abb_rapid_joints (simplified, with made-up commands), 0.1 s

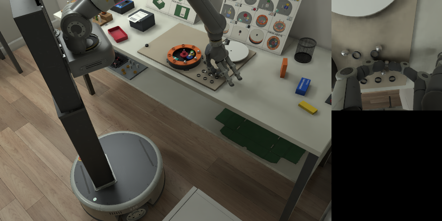R joints 15 56 2 93 -19 34 59, 631 -156 860, 3 -7 -100, 29 -95 7, 8, tips 0 -17 158, 30 122 159, 0 14 160, -30 122 159. Torso joints 881. Base. Camera -29 -1152 1847, 24 65 -72, 90 -43 -9
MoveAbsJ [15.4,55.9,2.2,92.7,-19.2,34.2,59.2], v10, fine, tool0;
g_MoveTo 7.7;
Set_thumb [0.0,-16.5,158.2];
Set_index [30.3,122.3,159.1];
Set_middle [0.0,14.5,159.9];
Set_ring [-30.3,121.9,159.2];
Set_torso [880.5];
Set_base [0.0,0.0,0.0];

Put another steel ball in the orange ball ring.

MoveAbsJ [15.3,54.6,2.2,93.6,-19.1,34.7,59.2], v60, fine, tool0;
g_MoveTo 0.0;
Set_thumb [0.0,-11.0,155.2];
Set_index [30.3,114.4,165.5];
Set_middle [0.0,6.0,156.0];
Set_ring [-30.3,113.9,165.1];
